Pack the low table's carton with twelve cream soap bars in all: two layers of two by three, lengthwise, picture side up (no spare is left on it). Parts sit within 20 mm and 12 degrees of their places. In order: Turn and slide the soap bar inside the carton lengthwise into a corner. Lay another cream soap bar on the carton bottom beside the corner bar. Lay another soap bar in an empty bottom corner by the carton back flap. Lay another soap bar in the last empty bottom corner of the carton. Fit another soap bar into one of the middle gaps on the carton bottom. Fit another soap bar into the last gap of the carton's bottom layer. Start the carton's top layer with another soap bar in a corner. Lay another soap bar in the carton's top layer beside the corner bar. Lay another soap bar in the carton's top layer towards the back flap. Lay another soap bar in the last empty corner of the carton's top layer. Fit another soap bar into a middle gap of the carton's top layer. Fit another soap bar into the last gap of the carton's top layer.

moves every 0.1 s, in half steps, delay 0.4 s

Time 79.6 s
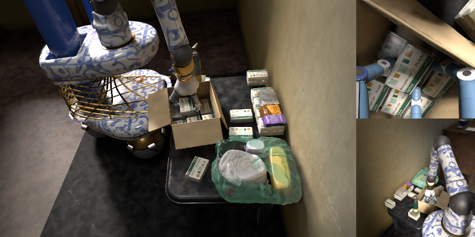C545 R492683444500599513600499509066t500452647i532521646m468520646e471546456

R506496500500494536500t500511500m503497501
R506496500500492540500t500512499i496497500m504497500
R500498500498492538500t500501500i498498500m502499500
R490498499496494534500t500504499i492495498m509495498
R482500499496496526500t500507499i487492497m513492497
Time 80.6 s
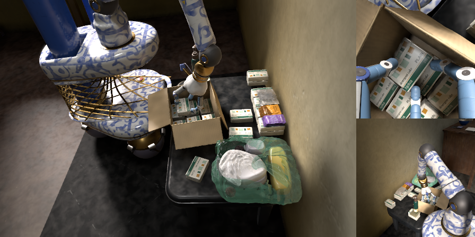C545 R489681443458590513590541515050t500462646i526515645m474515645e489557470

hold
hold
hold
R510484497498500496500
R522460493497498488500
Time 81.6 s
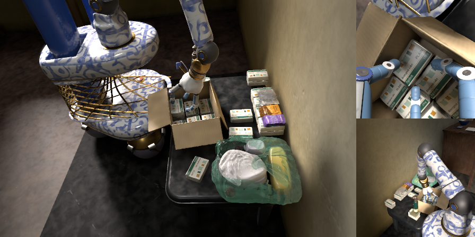C545 R487675442460591508591538516060t500462647i533519647m467519647e483547472

R611484518489458451500
R620498523490458471500
R622502529491456488500
R621504543492454498500
R615504555492454500500e562534532
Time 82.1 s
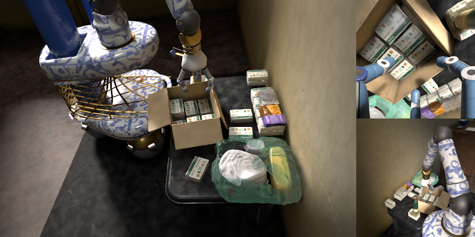C545 R508658443512599500589489545087t500448647i544526647m456526647e463530470

R606504568490454501500
R597504581490454499500
R589506591490456499500
R580510598492458498500
R574526598492458498500
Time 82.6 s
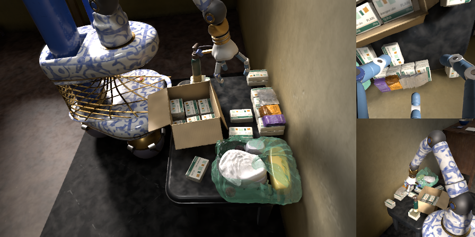C545 R540658454520598499562488577093t500446647i547527647m453528647e477538476

R567546588492460498500
R550568567492466500500
R530578542494474500500
R515570519496482498500
R504550506498488498500
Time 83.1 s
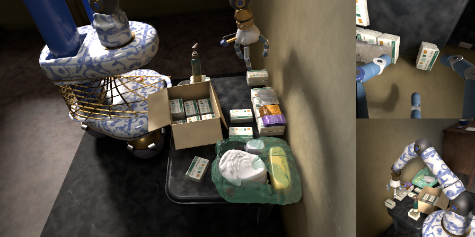C545 R562661478520598499526495596093t500445647i547527647m453528647e490548487

R500526500
R500510500
hold
Rm498500500
R500504500
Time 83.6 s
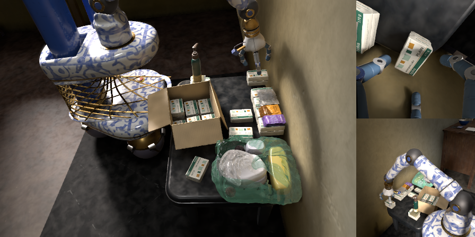C545 R568677486520598499507499600092t500445647i547527647m454528647e497560489

R500522500
R500542500m497500499
R502546500
R502534500t500503500i498499500m501498500
R500522500t500508500i493496500m506496500
R500512500500500500500t500512500i490494500m510493500
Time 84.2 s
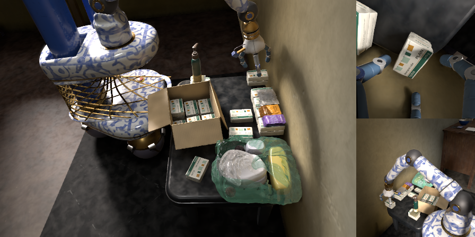C545 R568680486521598499507499600092t500445647i547527647m454528647e498562489

Rt500511500i490494500m510494500
Rt500500499i497498500m502499500
Rt500501499i497498499m502499499
Rt500506498i493496498m507495498
Rt500514498i486491497m515491497
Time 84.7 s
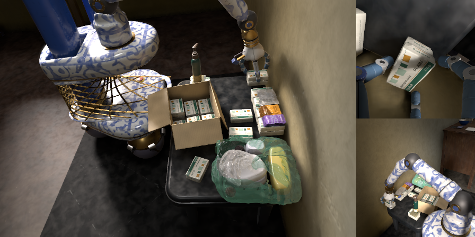C545 R568686486521598499507499600076t500454647i540523647m460523647e500566489

Ri487492497
Rt500514498i489492497m512491497
Rt500515498i492491498m507491498
Rt500514498
Ri494491498m506490498
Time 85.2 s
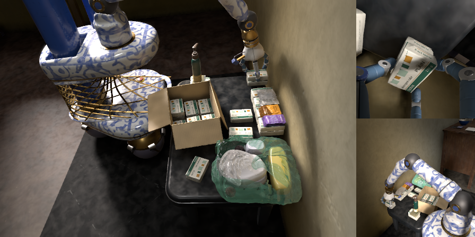C545 R568686486521598499507499600064t500456646i532521646m469521646e500566489

hold
Ri494490498m505489498
R500498498
R500478498500500502500i495489498
R500450500498502504500
R502414502498514508500
R498392496499528514500
R476400467499540518500i496490498m504489498
R450422437499544518500
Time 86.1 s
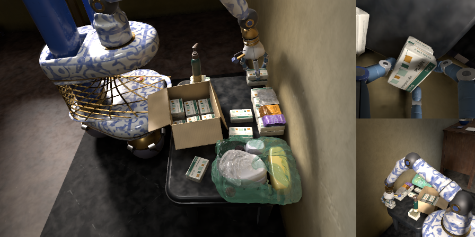C545 R568681486519598499507500600062t500456647i531520646m469520646e498563490

R431454414499548516500
R420478402499552510500
R416496399498554504500i497489498m503490498e471466476
R410500399500554500500e466466472
R407500407500552498500
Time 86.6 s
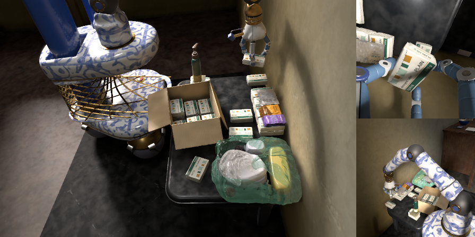C545 R558659474504600494541504591062t500455647i531519646m469519646e491549490

R401500410500554498500
R397500416500554498500t500515497i498490498m502489498
R393502420500552496500
R390500428500548496500
R388500432500546498500
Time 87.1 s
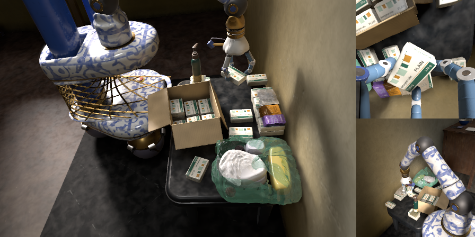C545 R534658449501600493579503561062t500455647i531519646m469519646e482540482

R396500438500540498500
R407502445500534500500
R432502460500524500500
R454502475500514500500
R477500487
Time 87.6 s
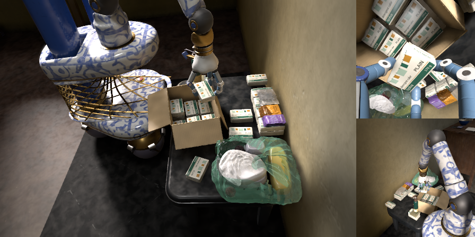C545 R505658430502600492598500521063t500455647i531519646m469519646e470533473

hold
R500500500500500502500
hold
hold
R500526496496500500500
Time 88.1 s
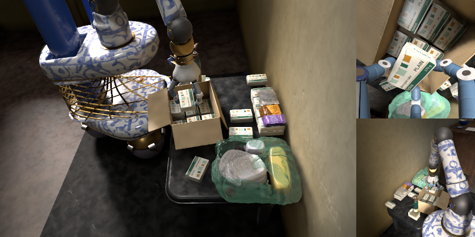C545 R495658424502600492600499509063t500455647i531519646m469519646e465532469

R500552492492500498500
R497576490490500499500
R497586488488498499500
R497582490490498499500
R496566494
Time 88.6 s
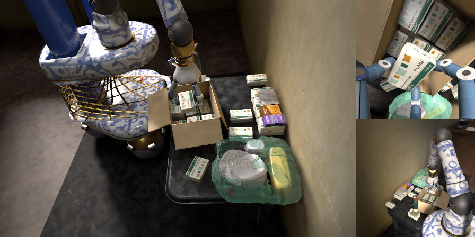C545 R495663423501599490600500509063t500455647i531519646m469519646e468535468

R496548498
R498532500498500500500t500512498i497495499m503495499
R500516500t500504500i500498500m501497500
Rt500499500i501500500m499500500
Rt500498500i501500500m498500500
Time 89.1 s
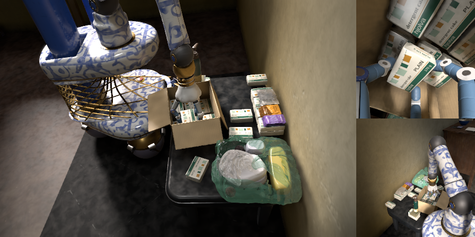C545 R494682420502599484600499510063t500455647i531519646m469519646e476547461

Rt500498500i502500500
Rt500498500i503501500m497501500
R500502500500500502500t500496500i507503500m493503500
R500498502501502514500i509504500m492504500
R502496504501504526500t500503500i499499501m501498501
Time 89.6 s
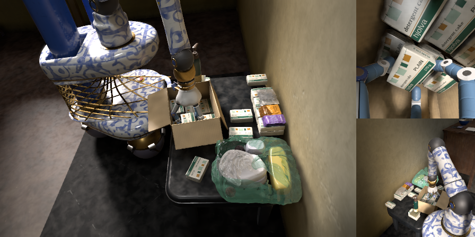C545 R494684420502598483600499510066t500452647i532520646m468520646e477548460

R506494504500506536500t500510500m503497501
R506492502496506540500t500512499i496497500m504497500e573548580
R500494502494506538500t500502500m502499500
R492496500496506534500t500505499i491494498m509495498
R484500497498504526500t500506499i489493498m511493498
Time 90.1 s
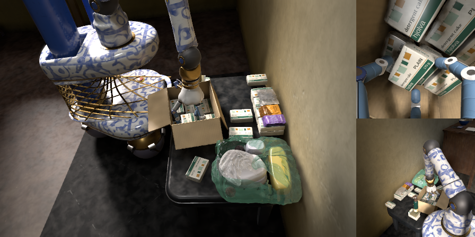C545 R494683421486598484599516507071t500452647i536521647m464521647e486552469

R478500497501502518500t500508498i489493497m511493497
R476502497503500512500t500501500i504502501m496502501
R476504497504500508500
R482504497
R486502497
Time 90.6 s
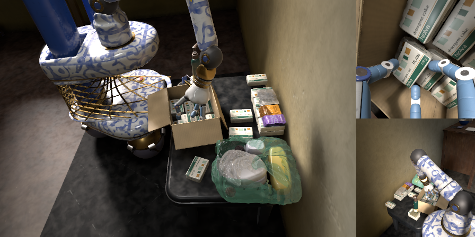C545 R490681421460590483591541503048t500463646i525515645m474515645e496563480

R492502498
hold
Ri501500500
hold
R502500502
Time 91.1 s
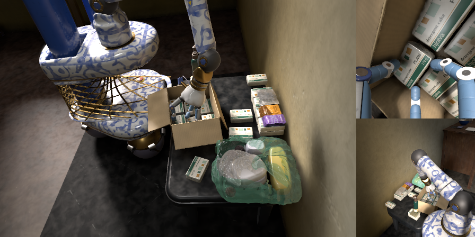C545 R486681420457589485590544504060t500462646i532519646m467519647e495563478

R510482505502500496500i501499500
R521460511503498490500
R529432518513484477500
R538414526522468465500t500497500i503502500m497502500
R555428543526456456500t500491500i508505500m492505500
R576456562525448454500t500487500i512507500m488507500
R584480573520444457500
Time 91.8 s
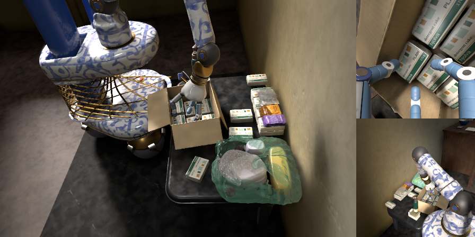C545 R490673423465593486593536510060t500462646i533519646m467519647e490553478

R591492577514442463500
R595498581507438478500
R597502583500436492500i501501500
R597502585496436498500
R597504583496438500500e542522540
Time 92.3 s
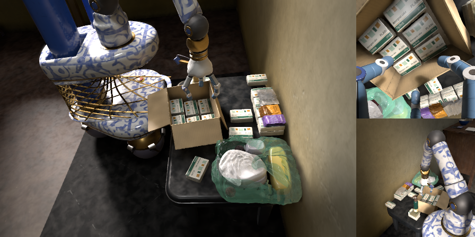C545 R510662439505600498583497556086t500449646i544525646m456526647e471534473

R597502583496442500500
R599504584496444498500
R597506581496448498500
R595514581496456498500
R591532579498472498500
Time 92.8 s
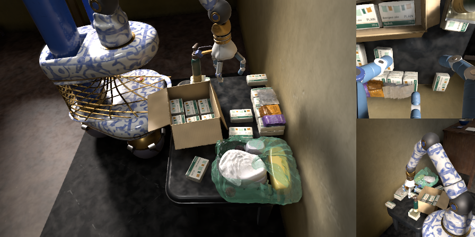C545 R536662461508600500538497592088t500448646i545526646m455526647e481539481

R584550571500488498500
R563570552
R538582534
R519572515
R506550504
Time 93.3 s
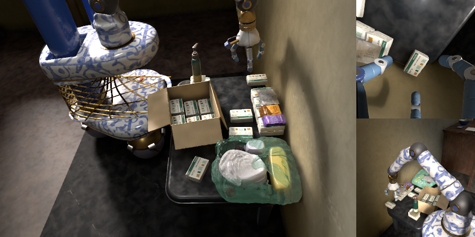C545 R561667482508600500506499600088t500448646i545526646m455526647e494554490

R500526498
hold
hold
hold
hold
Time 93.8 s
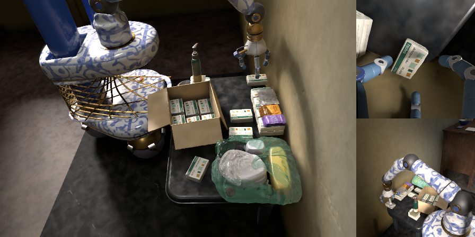C545 R566682486508600500507499600088t500448646i545526646m455526647e500567492

R504522500500498500500
R508542500
R506544498500498500500
R502532498t500503500i497499500m502499500
R500520500t500509500i493496500m507496500
R500512500t500512500i490494500m510494500
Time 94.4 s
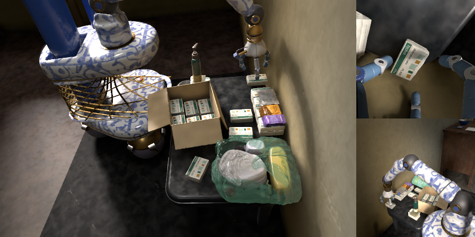C545 R567685486509600500506499600088t500448646i545526646m455526647e501570492

R500506500t500511500i490494500m510494500
Rt500501500i499499500m501499500
Rt500503499i495496499m505496499
Rt500508498i491493497m510493497
Rt500510498i490492497m510492497
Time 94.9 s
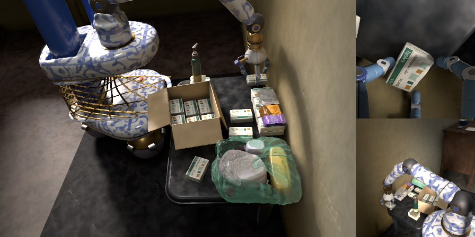C545 R567691486509600500505499600073t500456646i539523647m461523647e503574491

Rt500514498i488491497m512491497
Rt500515497m510490497
Ri491491498m509490498
Rt500513497i493490498m507490498
Rt500513498m507489498
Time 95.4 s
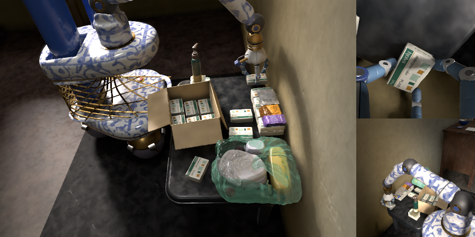C545 R567691486509600500505499600066t500456646i533521645m466521645e503574492

R500498500
R500478500
R500452500502500502500i495490498m506489498
R500418500504500506500
R500396498506502508500i490493497m511493497
R492396492506518508500
R481412487509538510500e476444503
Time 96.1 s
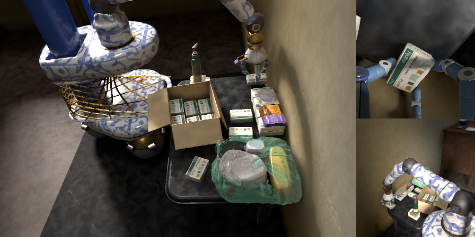C545 R567688486509600500505499600064t500456647i532520646m467520646e501570491

R471440482507558510500t500514497i492491498m506492498e478454505
R465466478507572510500e482464505
R463482476505578510500e484470505
R465486476503578510500
R465492476502578508500i494490498m505491498
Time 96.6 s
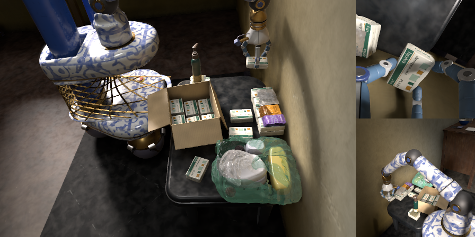C545 R565664484503600506524494597061t500456647i530521645m471521645e495556491

R465494476502578508500
R465494478500576508500
R467496480498576508500
R467498478498578506500i495489497m505490498
R467500478498578506500
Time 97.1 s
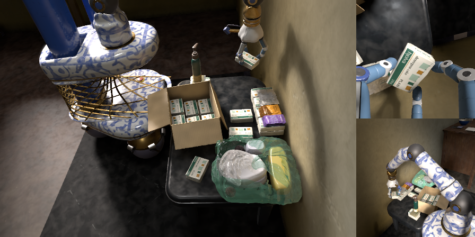C545 R555659478500600508583495556061t500456647i530521645m471520645e491548492

R467500478500578508500
R467500480500578508500
R467502480498578508500
R469500482498576506500i496490498m504490498
R469500482498576506500e497494520
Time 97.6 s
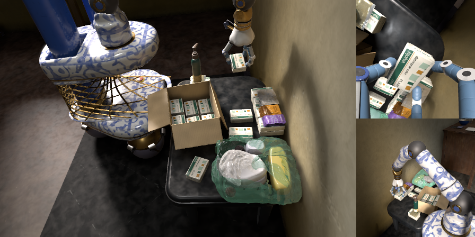C545 R546658472500600508599501488061t500456647i530520645m470520645e489544495

R469500480498578506500e499496520
R469502480498578506500e499496516
R467502478500578506500e499496512
R467502480500578506500m503491498
R467502480498576508500
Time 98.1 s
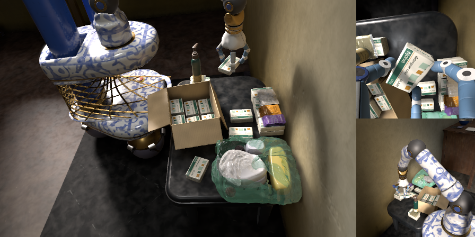C545 R537658467500600507566506425061t500455647i530520645m470519645e488542499

R467500480498578508500
R467500478498578506500
R467500478498578506500i497489498
R465502478500578506500
R463502478500578506500m502490498
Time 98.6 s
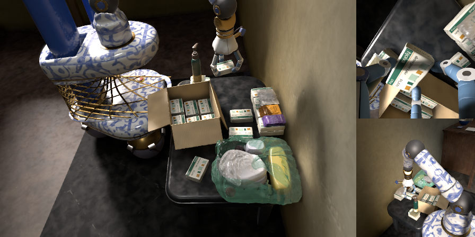C545 R528658462499600507499507400061t500455647i530520645m470519645e488542502

R463500476498576506500
R463500476498578506500
R461502476500578506500
R456502472500578506500e506510504
R450502469498572508500
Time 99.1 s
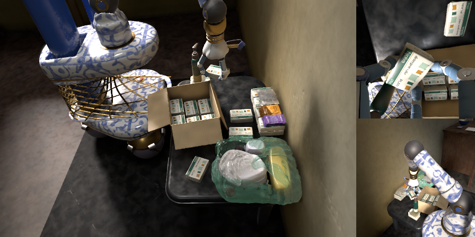C545 R519658456499600507433505426061t500455647i530519645m470519645e488542503

R438500462498546506500
R425500454500520502500
R436502460i498489498m501490499
R456502472
R477500485
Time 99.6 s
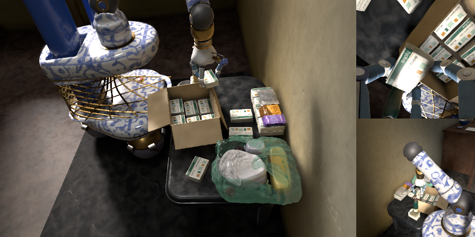C545 R507658448498600507401499486061t500455647i530519645m470519645e489544502

hold
hold
hold
R500526504
R500552508
